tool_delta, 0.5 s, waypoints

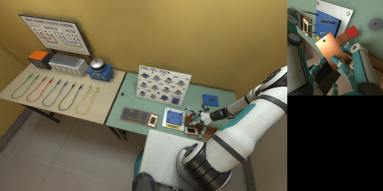R 376 880 282, -60 80 0, 54 41 -73, 144, tips 0 -119 127, 35 -9 149, -3 -3 137, -69 95 130, -33 -9 149. Base. Camera 964, 0 86 51, 100 0 0

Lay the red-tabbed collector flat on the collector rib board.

R503528474497524528498t500500501i489500497m501502502r500501499l510501497
